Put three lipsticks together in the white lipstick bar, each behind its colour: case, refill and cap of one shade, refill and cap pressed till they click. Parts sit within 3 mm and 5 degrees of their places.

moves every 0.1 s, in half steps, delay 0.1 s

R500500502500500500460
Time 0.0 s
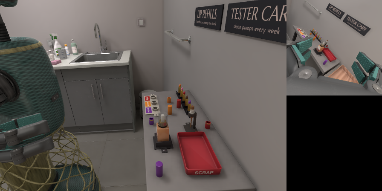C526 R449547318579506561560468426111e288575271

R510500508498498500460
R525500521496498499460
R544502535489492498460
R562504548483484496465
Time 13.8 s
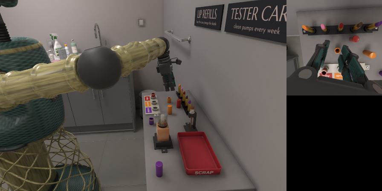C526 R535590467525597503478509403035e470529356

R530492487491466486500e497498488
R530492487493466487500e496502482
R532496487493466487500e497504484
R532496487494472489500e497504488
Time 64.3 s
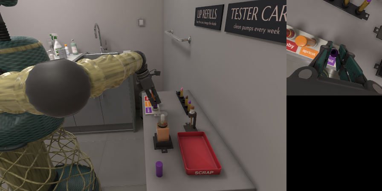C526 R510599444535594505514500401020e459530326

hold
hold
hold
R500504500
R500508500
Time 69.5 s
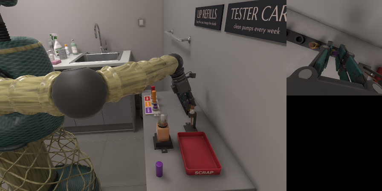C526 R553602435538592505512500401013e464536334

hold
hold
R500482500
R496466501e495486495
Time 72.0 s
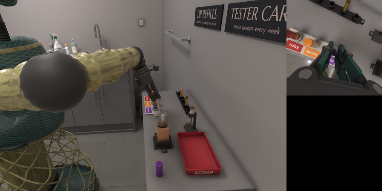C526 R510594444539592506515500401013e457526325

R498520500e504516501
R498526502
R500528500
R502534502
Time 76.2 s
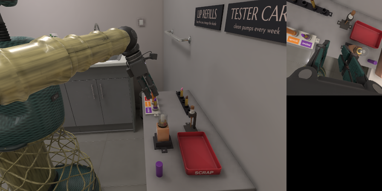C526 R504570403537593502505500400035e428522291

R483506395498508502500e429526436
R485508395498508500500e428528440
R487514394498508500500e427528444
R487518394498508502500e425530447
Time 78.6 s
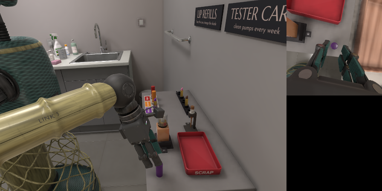C526 R503595344535594496490500400035e394541266

R505510503
R509522502e509512502
R511532502e511518502
R513536501
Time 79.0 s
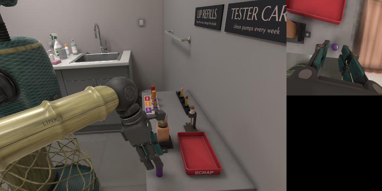C526 R505599344535594496490500400035e395543266

R513532501
R510526500
R506516499
R502508500
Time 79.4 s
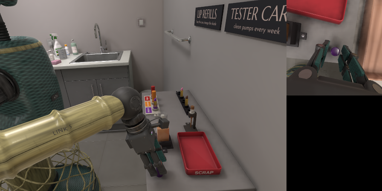C526 R507605344535594496490500400035e397544266

R500502502
R500500502
R500500502500500500464
hold
hold
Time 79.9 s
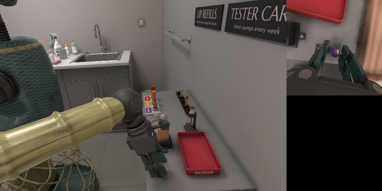C526 R507605344535594496490500400027e397544266

hold
hold
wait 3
R498480502
R498456502
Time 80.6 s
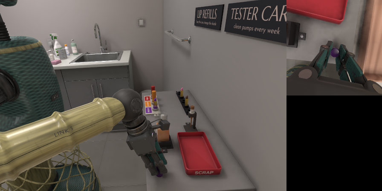C526 R507605344535594496490500400020e397544267

R499428506500498500500
R501408512e503474505
R503400524500496500500e512472510
R503404534e522466516
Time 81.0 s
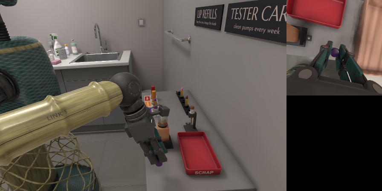C526 R507589346535594497491500400020e398538268

R503414544500496500500e529464520
R502428555500496500500
R502442567500496500500
R502456575498496500500
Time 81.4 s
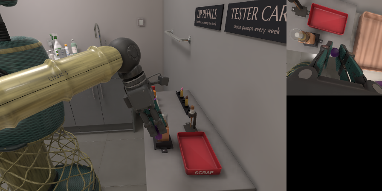C526 R507571356535594498495500400020e405530273

R502468585500496500500e553470538
R502480596500494500500e558474543
R504492602500494500500e564476548
R504504605500496500500e564478552
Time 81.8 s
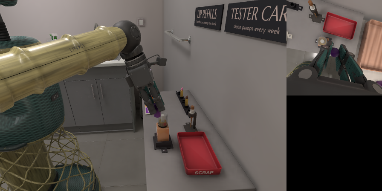C526 R508565375535594499498499400020e417524282

R502512606502496500500e565484555
R502520606502494500500e566488559
R502522606500494500500e567488563
R502526606500494500500e565490566
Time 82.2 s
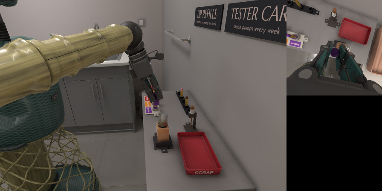C526 R509568398535594500502500400020e432520295

R502526604e561494566
R502526604502496500500e560496571
R504528603502494500500e559498573
R504530602500494498500e557500576
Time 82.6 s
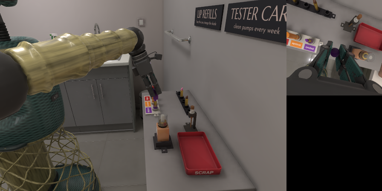C526 R509574421535594502505500400020e446519311

R502534596500496498500e553504574
R500532586502496500500e545510568
R501526559
R501520534
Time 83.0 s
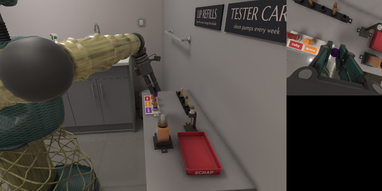C526 R510581441535594503508500400020e455520325

R499512515
R499508506
hold
hold
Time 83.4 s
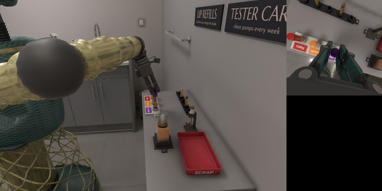C526 R510584444535594503509500400020e457521327

hold
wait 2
R500500498
hold
hold
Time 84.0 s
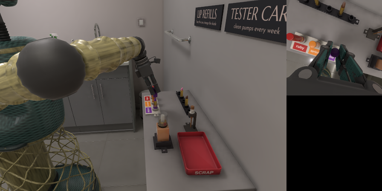C526 R510584444535594503508500400020e456521327

hold
R500504500
R498508500
R498516500
R500524500e503514497
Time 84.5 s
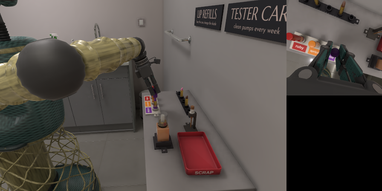C526 R510585444535594503508500400020e457521327

R500526500e506520501
R500526500
R498524500
R498526500
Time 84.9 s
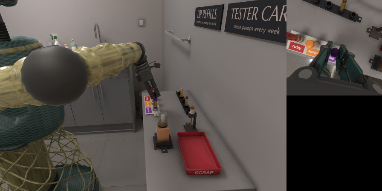C526 R510591444535594503508500400020e458524327

R500528502
R500528502e506520501
R502530500
R504532499
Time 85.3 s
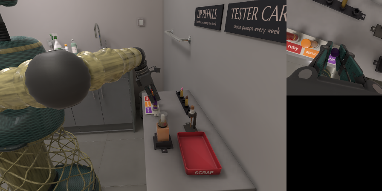C526 R510596444535594503508500400020e458527327

R506540499
R506544501
R506546499498500502500
hold
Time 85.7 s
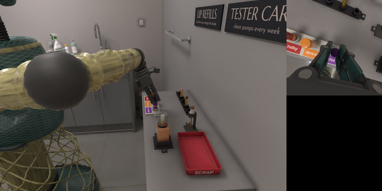C526 R510596444537593504508500400020e458527327

hold
R504528499e505514503
R502512500e502508502
R502500500e500498502
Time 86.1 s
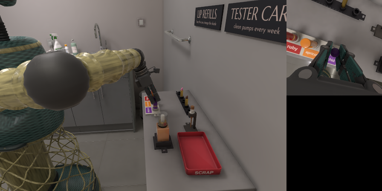C526 R510596444536593503509500400020e458527327

R500492500e500494502
R498488500e500496502
R498490500e498492498
Re500498500
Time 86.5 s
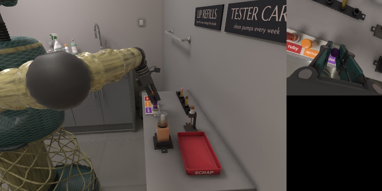C526 R510595444535594503509500400020e458526327

R500496500
hold
hold
R498504500
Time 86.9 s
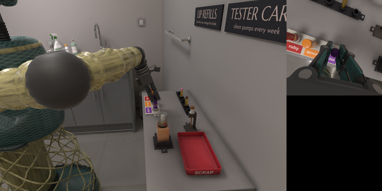C526 R510595444535594503509500400020e458526327

R498510500
R500510498
R500506498498500500515
hold
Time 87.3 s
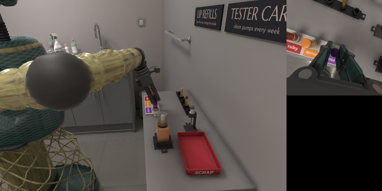C526 R510596444535593503509500400020e458527327

hold
hold
hold
hold
R500482502
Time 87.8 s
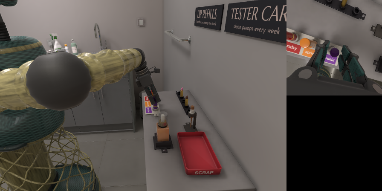C526 R510596444535594503509499400035e458527327

R498458500
R492428500e487468495
R482410500e484466491
R467412499
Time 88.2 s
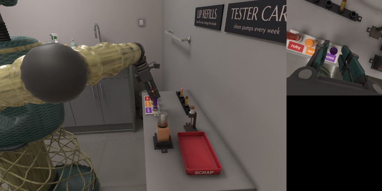C526 R509585444536593503509500400035e456520326

R456426497
R461450498
R471472498e490488492
R484490499
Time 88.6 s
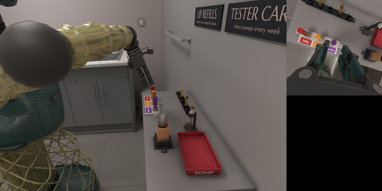C526 R500571443536593503509499400035e452513324

R492496500500500502500
hold
hold
hold
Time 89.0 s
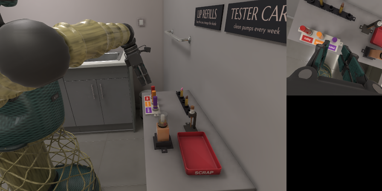C526 R499570443535594503509500400035e452513324

hold
hold
hold
hold
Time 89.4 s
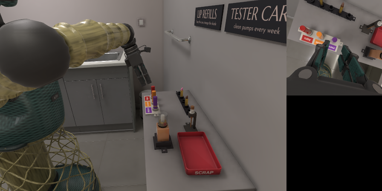C526 R499570443535594503509500400035e452513324

hold
hold
hold
hold
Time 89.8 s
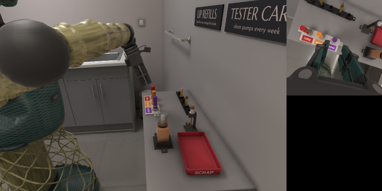C526 R499570443535594503509500400035e452513324

done
